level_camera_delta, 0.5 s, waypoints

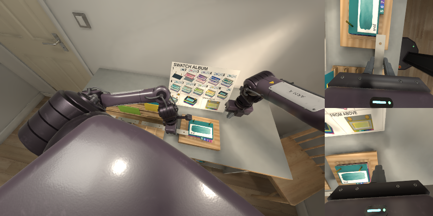R 383 599 315, 1 100 0, 98 -1 -21, 0. L 73 638 245, 25 97 -5, -21 0 -98, 26. Base. Head 39 58. Camera 753, 0 85 53, 100 0 0

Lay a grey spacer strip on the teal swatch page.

R500500500 L656490558500500500474 B500500500
